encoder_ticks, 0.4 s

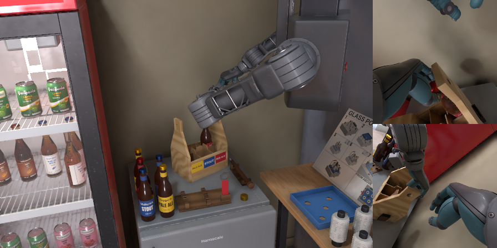R joints 12 108 -43 134 26 -13 47, 424 -351 342, 29 -7 -95, 78 60 19, 15, tips 15 32 124, 24 62 126, 6 62 125, -10 40 66. L joints 58 -6 -91 75 18 -59 65, 488 -236 225, 12 -8 -99, -85 51 -15, 17, tips 14 -30 124, 23 -62 124, 6 -62 125, -11 -43 55. Torso joints 603. Base. Camera -74 1145 843, 40 -83 -39, -91 -41 -6
2186,3278,1562,3571,2348,1899,2580,15,15,32,124,24,62,126,6,62,125,-10,40,66,2708,1985,1010,2898,2254,1380,2792,17,14,-30,124,23,-62,124,6,-62,125,-11,-43,55,603,0,0,2048

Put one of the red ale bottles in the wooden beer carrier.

2185,3278,1562,3570,2348,1900,2579,16,15,32,124,24,61,126,6,63,125,-10,41,65,2704,1986,1009,2894,2249,1385,2792,2,16,-40,121,23,-59,124,6,-57,123,-10,-43,56,603,0,0,2048
